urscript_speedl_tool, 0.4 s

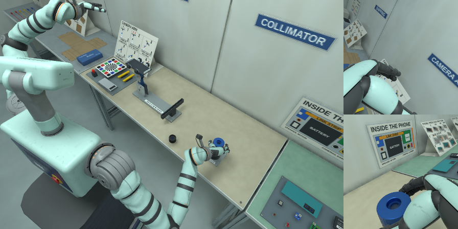R 236 829 484, 26 56 79, 95 -1 -31, 67, tips 15 -1 104, 17 79 105, 3 79 105. L -318 361 916, 88 27 39, 44 -16 -88, 81, tips 13 10 103, 18 -89 104, 3 -89 105. Base. Camera 955, 0 78 63, 100 0 0

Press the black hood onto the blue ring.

speedl(in_tool([0.039, -0.023, -0.078, 0.04, 0.00, -0.02]), a=5) # right
rq_move(46) # right
set_thumb([0.000, 0.003, 0.001]) # right
set_index([0.000, 0.000, 0.000]) # right
set_middle([0.000, 0.000, 0.000]) # right
speedl(in_tool([0.000, 0.000, 0.000, 0.00, 0.00, 0.00]), a=5) # left
rq_move(0) # left
set_thumb([0.000, 0.000, 0.000]) # left
set_index([0.000, 0.000, 0.000]) # left
set_middle([0.000, 0.000, 0.000]) # left
set_base([0.000, 0.000, 0.000])
